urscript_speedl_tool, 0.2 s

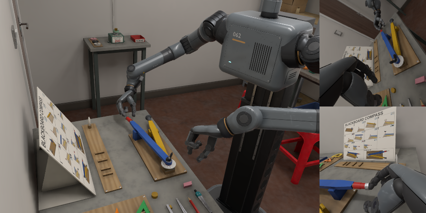R -113 733 1194, 39 65 -65, -86 0 -51, 14, tips 17 25 123, 25 68 125, 6 43 74, -13 40 67. L 150 592 734, -35 91 -24, 72 10 -68, 14, tips 17 -25 124, 25 -68 125, 6 -43 74, -13 -40 66. Camera 791, 3 49 87, 100 -6 0

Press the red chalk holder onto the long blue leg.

speedl(in_tool([0.002, 0.002, 0.005, 0.00, 0.00, 0.00]), a=5) # right
rq_move(210) # right
set_thumb([0.000, 0.000, 0.000]) # right
set_index([0.000, 0.000, 0.000]) # right
set_middle([0.000, 0.000, 0.000]) # right
set_ring([0.000, 0.000, 0.000]) # right
speedl(in_tool([0.000, -0.001, 0.000, 0.00, 0.00, 0.00]), a=5) # left
rq_move(218) # left
set_thumb([0.000, 0.000, 0.000]) # left
set_index([0.000, 0.000, 0.000]) # left
set_middle([0.000, 0.000, 0.000]) # left
set_ring([0.000, 0.000, 0.000]) # left
